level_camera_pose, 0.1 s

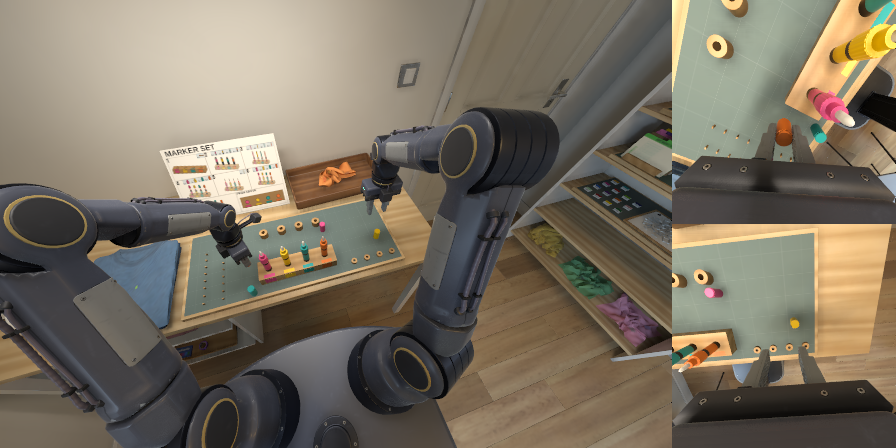R 134 551 487, 0 100 0, 96 0 28, 40. L -295 648 351, -1 100 0, 63 0 -78, 21. Base. Camera 758, 0 79 61, 100 0 0
R533638372500600500596500528040 L426662338499600500563500422021 B500500500

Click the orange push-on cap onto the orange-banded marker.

L430648339497600496568499426016
